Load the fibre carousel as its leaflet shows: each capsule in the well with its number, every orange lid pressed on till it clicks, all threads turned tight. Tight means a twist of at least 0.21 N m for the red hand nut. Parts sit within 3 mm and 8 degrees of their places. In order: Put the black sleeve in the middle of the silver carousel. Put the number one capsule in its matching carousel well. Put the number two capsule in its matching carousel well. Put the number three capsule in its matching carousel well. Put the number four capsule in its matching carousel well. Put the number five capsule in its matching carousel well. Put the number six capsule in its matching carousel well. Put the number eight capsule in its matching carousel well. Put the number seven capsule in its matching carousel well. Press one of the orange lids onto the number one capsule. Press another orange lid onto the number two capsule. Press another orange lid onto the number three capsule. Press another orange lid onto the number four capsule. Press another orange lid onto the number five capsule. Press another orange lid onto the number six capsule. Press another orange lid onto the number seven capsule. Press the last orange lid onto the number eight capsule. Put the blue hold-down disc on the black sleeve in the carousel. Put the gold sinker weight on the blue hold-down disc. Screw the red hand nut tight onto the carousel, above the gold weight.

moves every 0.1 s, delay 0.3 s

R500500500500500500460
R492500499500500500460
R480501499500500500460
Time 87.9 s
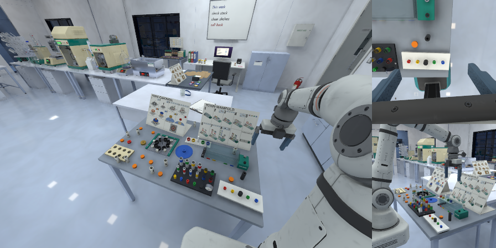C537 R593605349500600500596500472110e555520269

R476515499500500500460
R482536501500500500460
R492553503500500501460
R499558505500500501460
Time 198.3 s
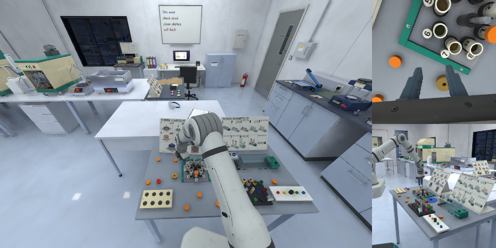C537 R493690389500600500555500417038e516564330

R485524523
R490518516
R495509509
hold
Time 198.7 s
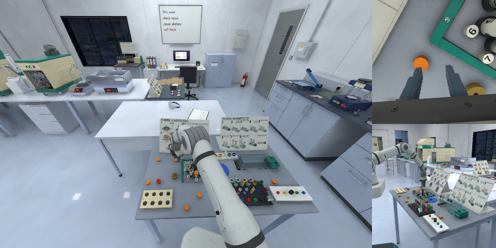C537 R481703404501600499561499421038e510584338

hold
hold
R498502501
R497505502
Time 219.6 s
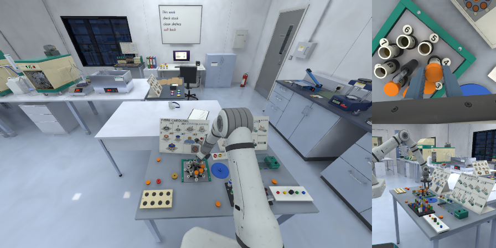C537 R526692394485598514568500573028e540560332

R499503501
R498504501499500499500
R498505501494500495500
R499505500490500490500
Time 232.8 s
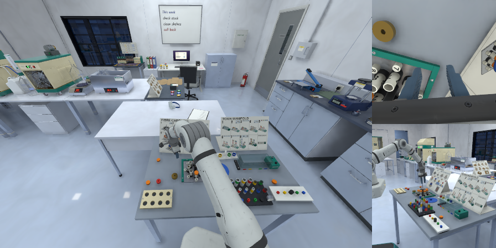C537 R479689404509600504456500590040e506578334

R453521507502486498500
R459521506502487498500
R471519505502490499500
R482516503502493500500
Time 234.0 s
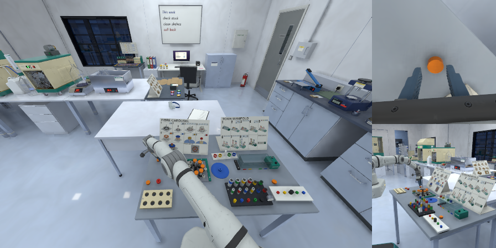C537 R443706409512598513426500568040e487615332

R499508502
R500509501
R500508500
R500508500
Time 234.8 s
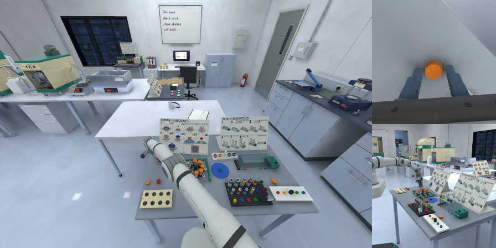C537 R443711410512599513426500568040e487621332

hold
hold
hold
hold
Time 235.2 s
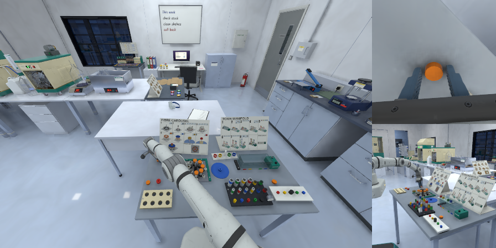C537 R443711410512599513426500568040e487622332

hold
hold
hold
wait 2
R502486500
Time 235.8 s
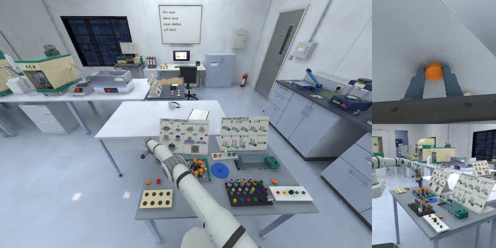C537 R443711410512599513426500568029e487621332

R507473499499500501500
R521464496498500502500
R536468490496500503500
R546472489496500503500
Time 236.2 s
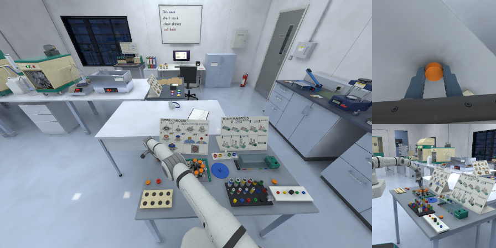C537 R444708410512598513426500568028e488620332

R550479488496500503500
R552485487496500503500
R553488487496500503500
R554490487497500502500
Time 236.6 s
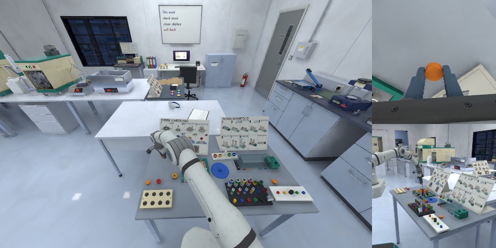C537 R458696407507599509426499568028e494594333

R554491487497501502500
R554493487496501503500
R553494488496500503500
R550497489497500502500
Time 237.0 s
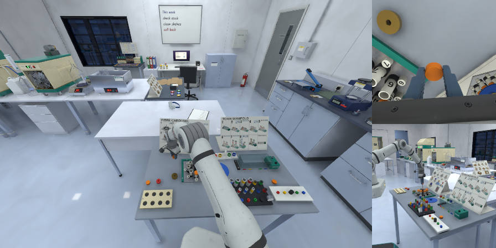C537 R480691401503600504426499568028e507577333

R544500490497500502500
R533505492
R521507495498500501500
R510506497
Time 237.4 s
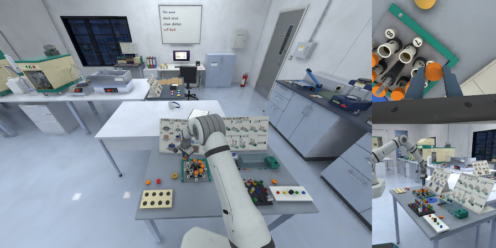C537 R501690397499600500427500568028e520567333

hold
hold
hold
R500505500
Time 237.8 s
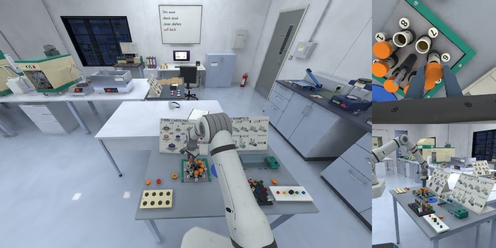C537 R509692395498600497427500568028e526566334

R500509501
R500510501
R499506500
R499504499
R498503498501500499500
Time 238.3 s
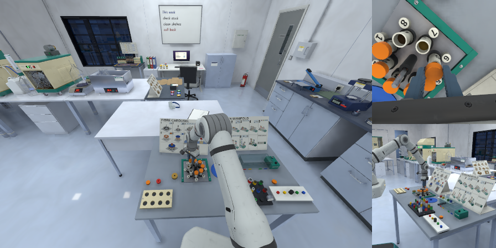C537 R509694395498600497427500568028e525568335

R499504499506500495500
R500505499511500490500
R500507499511500490500
R500509500508500492500
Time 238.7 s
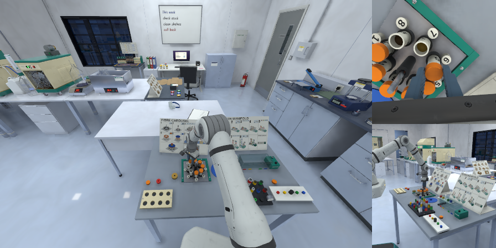C537 R508696395498600498427500568028e525569336

R501513501505500495500
R500516500
R500516498
hold
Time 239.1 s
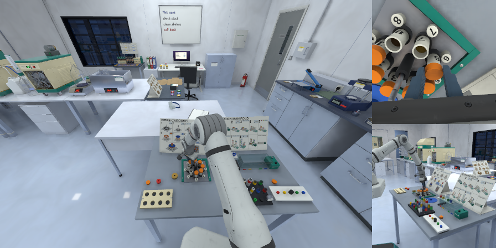C537 R508697395509599510427500568028e520567334

hold
hold
R501501499502500498500
R501492500504500496500
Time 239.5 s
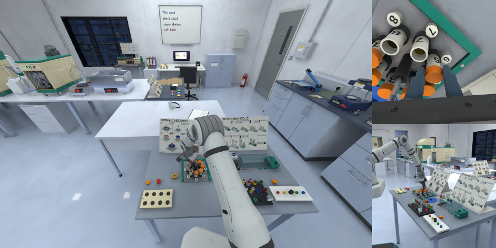C537 R508699396512598514427499568028e519568334

R501486500500500499500
R501483500496500503500
R501489501495500504500
hold
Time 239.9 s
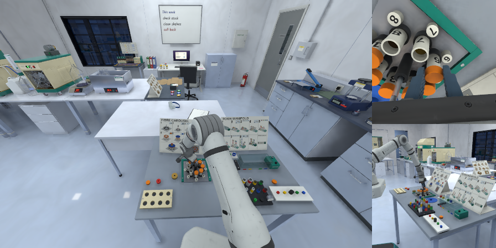C537 R508698395515598517427499568028e518567332

hold
hold
R500505499
R500510500
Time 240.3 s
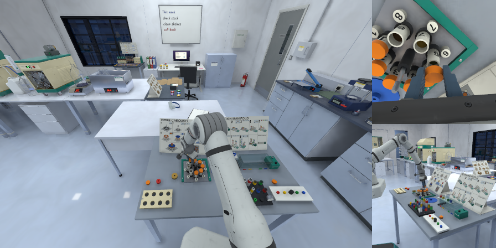C537 R509693395511599512427500568028e520565332

R500510500
R500506500
R499503499
R498503498501500499500
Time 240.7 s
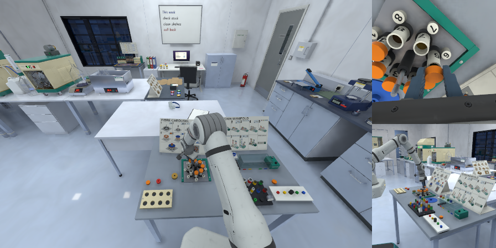C537 R509695395511599512427500568028e520566332

R499505499506500495500
R501505500511500490500
R501508500511500490500
R500507501509500492500
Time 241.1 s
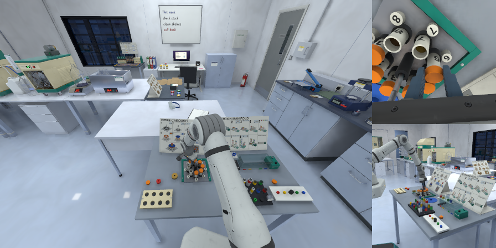C537 R508698395512599512427500568028e519567333

R501509501
R500512500
R500513500
R500512500499500500500
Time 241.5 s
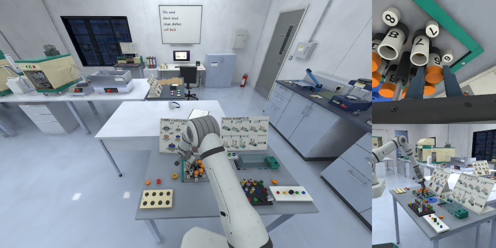C537 R509700395524594526427500568028e514568332

hold
hold
R501504500
R501500500499500501509
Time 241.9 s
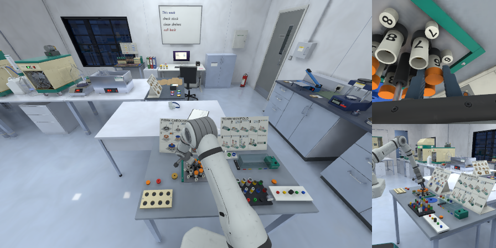C537 R508701396526593527427500568028e513570333

R501499500
hold
hold
hold
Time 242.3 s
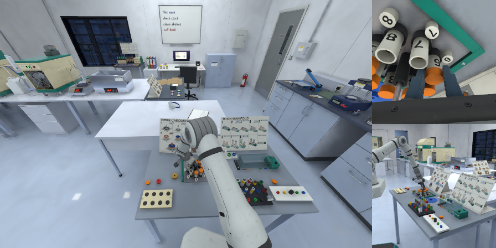C537 R508701395525593527427500568028e513569332

hold
R500486500
R498472500500499500500
R489461496498496502503
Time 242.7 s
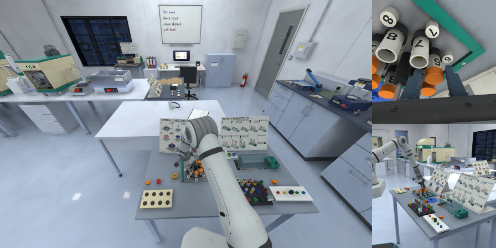C537 R509700395525593527427500568037e513569332

R479462490496493503500
R465472486495492504500
R455486481495491504500
R449499479495491504500
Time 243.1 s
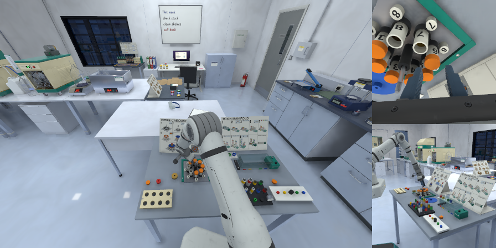C537 R507691394524593527425500567037e514562328

R449506478494491504500
R450511478494491504500
R450513478494491503500
R451515478494491503500
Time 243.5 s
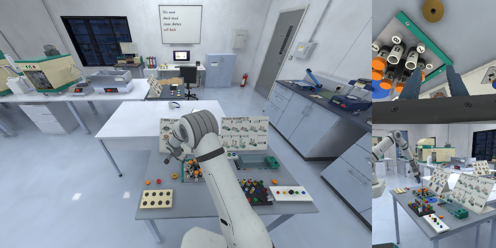C537 R488684386515596522417500556040e509557321

R451516479494491504500
R452518479494491504500
R452518478494491503500
R452518478494491503500
